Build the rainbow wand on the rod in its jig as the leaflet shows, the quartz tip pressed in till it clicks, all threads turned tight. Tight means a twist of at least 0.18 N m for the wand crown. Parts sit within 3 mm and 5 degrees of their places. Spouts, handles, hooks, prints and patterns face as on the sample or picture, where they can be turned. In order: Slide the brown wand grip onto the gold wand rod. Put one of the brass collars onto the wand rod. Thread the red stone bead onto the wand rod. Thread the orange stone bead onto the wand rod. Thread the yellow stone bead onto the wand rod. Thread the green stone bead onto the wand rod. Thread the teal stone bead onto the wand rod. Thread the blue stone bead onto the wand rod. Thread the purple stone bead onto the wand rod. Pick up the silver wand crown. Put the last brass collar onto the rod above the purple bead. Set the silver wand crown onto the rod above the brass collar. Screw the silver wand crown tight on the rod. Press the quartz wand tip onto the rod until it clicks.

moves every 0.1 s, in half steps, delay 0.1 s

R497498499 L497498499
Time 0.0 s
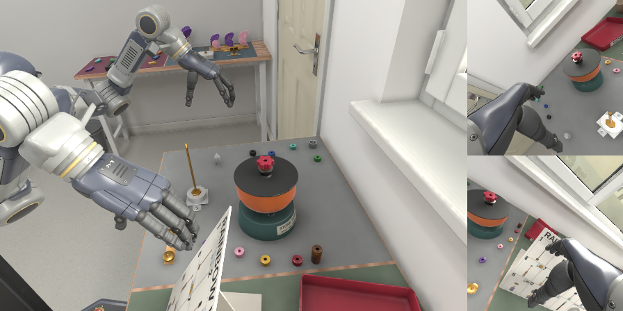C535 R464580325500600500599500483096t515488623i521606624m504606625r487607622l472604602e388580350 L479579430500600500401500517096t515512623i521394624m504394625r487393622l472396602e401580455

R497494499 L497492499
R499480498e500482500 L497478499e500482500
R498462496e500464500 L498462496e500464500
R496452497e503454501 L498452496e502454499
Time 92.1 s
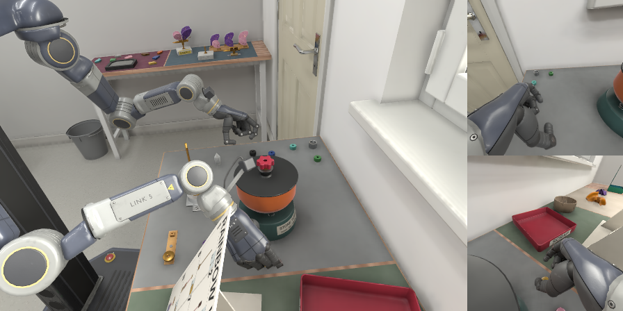C535 R511632346547587518535500406024t515520624i515574625m506543574r490541566l478539559e409594324 L500621441519587454407500462029t516484607i516423608m506457574r490460566l479461560e396605479

R497498499
hold
R495506503500502500500t500502500
R486520507t500507500i500495500m500500499r500500499l501500499
R482528509t500501500i500500501m500501500r500499500l501500500
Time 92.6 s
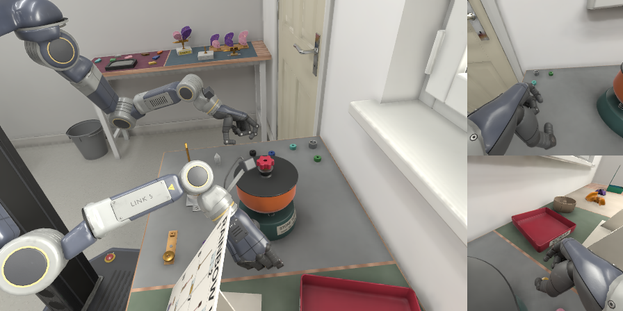C535 R511633346547587517534500406023t515521624i515574625m506543574r490541566l478539559e408595325 L500621440519587454407500462029t516484607i516423608m506457574r490460566l479461560e396605479

R483526507t501507499i501494499m500500499r500500499l501500499
R484524504t500498500i499500500m500500501r500500501l500500501
R487522500i499500500
R491514500i499502501
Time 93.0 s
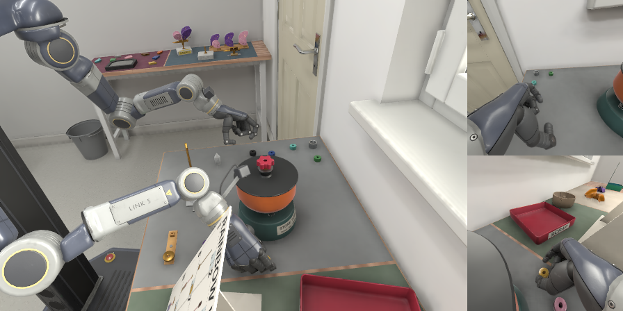C535 R508639348547587517534500406018t515525624i515571625m506543574r490540566l479539559e406597325 L500621441519587454407500462029t516484607i516423608m506457574r490460566l479461560e396605479

hold
R497500499
hold
hold
Rt500505500i500494500
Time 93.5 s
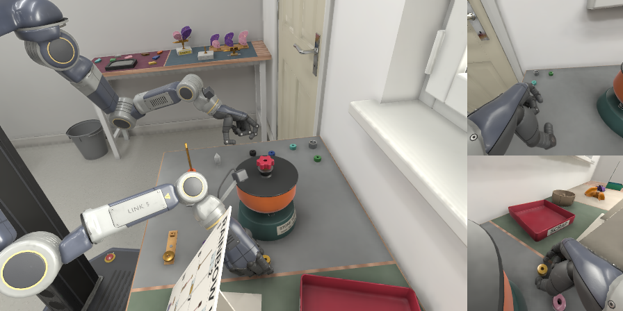C535 R507640348547587517534500406021t515522624i515572626m506543574r490540566l478539560e405598325 L500621441519587454407500462029t516484607i516423608m506457574r490460566l479461560e396605479

hold
Ri500493499
Rt500504500i500493499
Rt500503500i500494500
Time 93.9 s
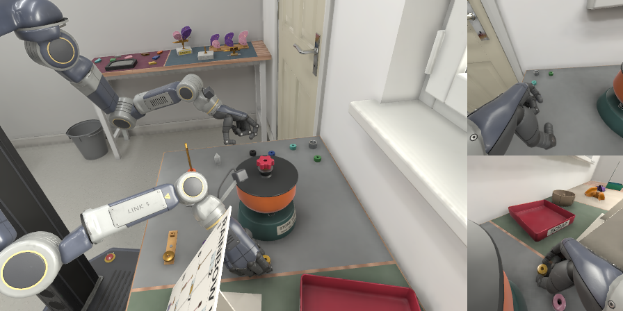C535 R507640348547587517534500406013t515527624i515565625m506543574r490540566l478539560e405598325 L500621441519587454407500462029t516484607i516423608m506457574r490460566l479461560e396605479

Rt500503500
Rt500503499i500498499m500500499r500500499l500500499
Rt501509498i502492497m500500497r500500497l500500498
Rt501515496i502487495l501500497
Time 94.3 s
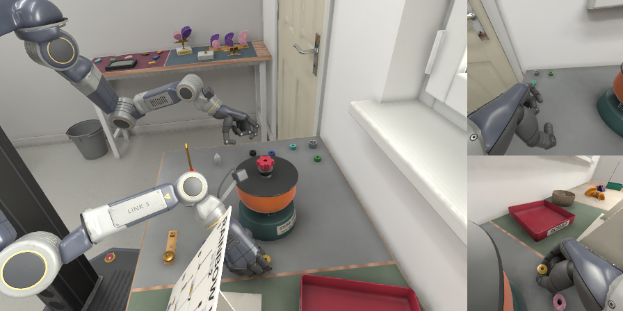C535 R507640348547587517534500406011t515528624i515563625m506544574r490540565l478539559e405598325 L500621441519587454407500462029t516484607i516423608m506457574r490460566l479461560e396605479

Rm500500497r500500497l501501497
Rt502515496i502486496m500500497r500500497
Rt502515496m500500497r500500497l501501498
Rm500500497r500500497l500500498
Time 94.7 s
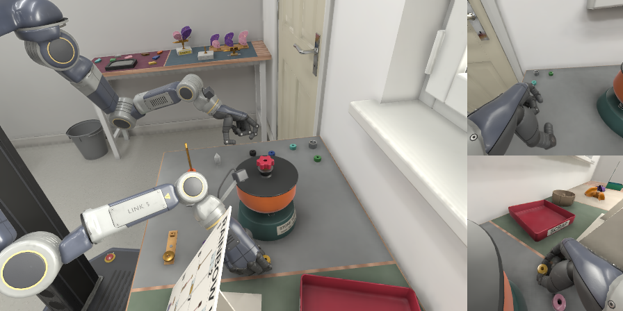C535 R507640348547587517534500406009t514529624i516563625m507544570r490540562l479540556e405598325 L500621441519587454407500462029t516484607i516423608m506457574r490460566l479461560e396605479

Ri502486495m500500497r500500497l500500498
hold
R498484501m500500497r500501497l500501498
R493460504500498500500
R476446515500490500500t503515496m500500497l500501498e493500483
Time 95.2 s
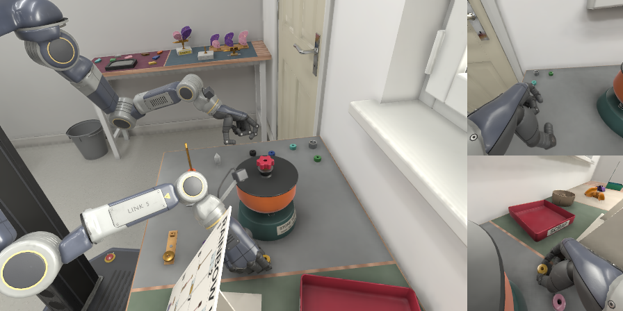C535 R507638348547587517535500406009t514529624i515562625m507544566r490541558l478540553e405597325 L500621440519587454407500462029t516484607i516423608m506457574r490460566l479461560e396605479

R452448534500476500500e473512478
R436450549500468500500m500501498r500501499l500501499e459520481
R431452554500466500500e458520488
R431454554500466500500e461518491
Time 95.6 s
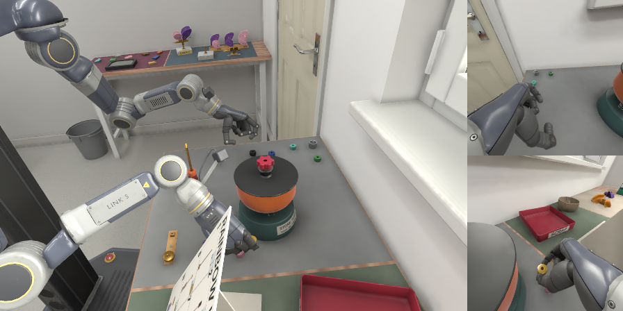C535 R496626357543587525551500414009t515529624i515562625m507544563r490542557l478541552e397601321 L500621440519587454407500462029t516484607i516423608m506457574r490460566l479461560e396605479

R431454554500466500500r499501499l500500499e467514493
R434452555500464500500e474510493
R435450557500464500500e484506495
R440450558500466500500e497500495
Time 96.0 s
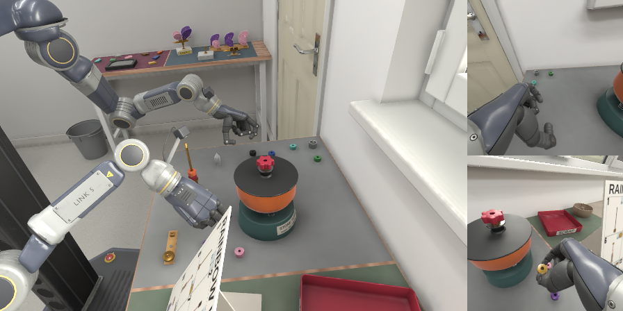C535 R481616369535587536572499431010t515529624i515562625m507545563r490543556l478542551e391604319 L500621441519587454407500462029t516484607i516423608m506457574r490460566l479461560e396605479

R448446561500466500500e513492495
R455442562500464500500e531482495
R462440565500464500500
R470436568500464500500
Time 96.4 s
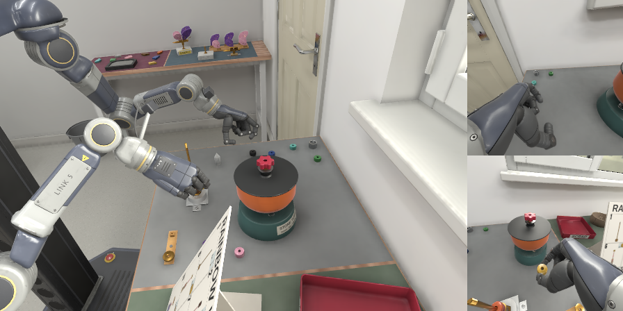C535 R470604383525587543588499452010t515529624i515562625m507545563r490543556l478542551e397601319 L500621441519587454407500462029t516484607i516423608m506457574r490460566l479461560e396605479

R475432569501466502500
R481434567501466502500
R482436566500468500500e564452514
R487458552502474499500
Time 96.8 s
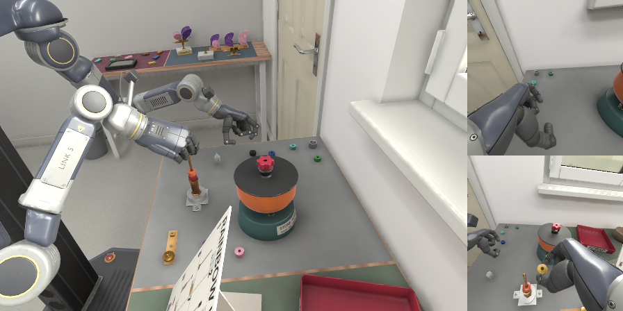C535 R465590398512587548597500476010t515529624i515562625m507545563r490543556l478542551e411591322 L500621441519587454407500462029t516484607i516423608m506457574r490460566l479461560e396605479

R491492530502484499500
R495510512
R496508502
hold
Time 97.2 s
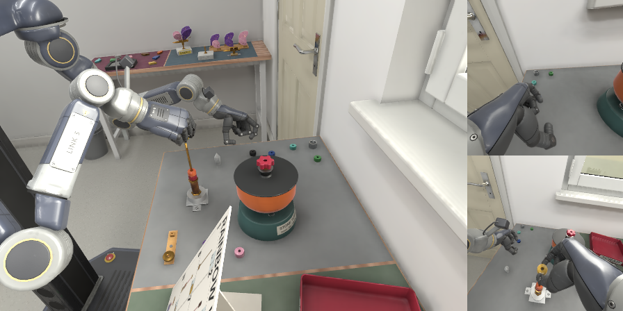C535 R463588405507587549599499486010t515529624i515562625m507545563r490543556l478542551e412591323 L500621441519587454407500462029t516484607i516423608m506457574r490460566l479461560e396605479

hold
hold
R497504499
R497510499498500501500
R497512499
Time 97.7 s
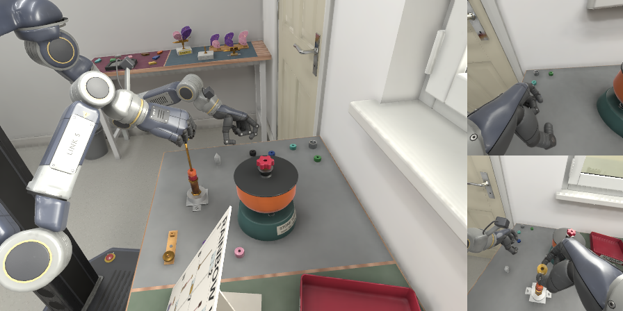C535 R463589405507587549599499486010t515529624i515562625m507545563r490543556l478542551e412591323 L500621441519587454407500462029t516484607i516423608m506457574r490460566l479461560e396605479

R499512498
R499512498
R497514499
R497526499
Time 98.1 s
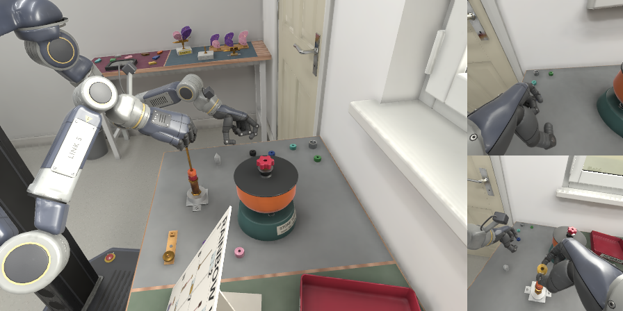C535 R463592405507587549599500486010t515529624i515562625m507545563r490543556l478542551e410593323 L500621441519587454407500462029t516484607i516423608m506457574r490460566l479461560e396605479

R499540498
R497554499e464526492
R496562497e460526492
R497560499e459526494
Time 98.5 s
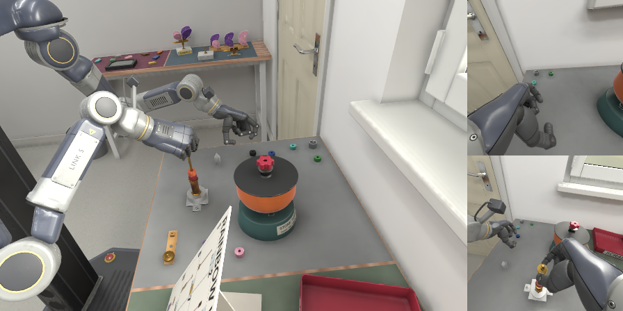C535 R463602405507587549599500486010t515529624i515562625m507545563r490543556l478542551e402598321 L500621441519587454407500462029t516484607i516423608m506457574r490460566l479461560e396605479

R497552499e463522499
R497538499
R499526498499500498500
R499512498
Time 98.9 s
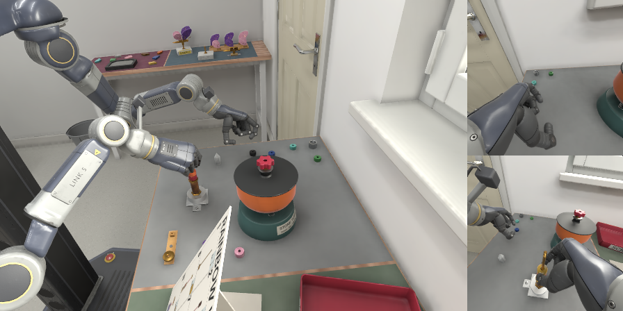C535 R463612405507587549599500486010t515529624i515562625m507545563r490543556l478542551e396602322 L500621441519587454407500462029t516484607i516423608m506457574r490460566l479461560e396605479

hold
hold
Rt501508498i501493498
Rt499500500i500499500
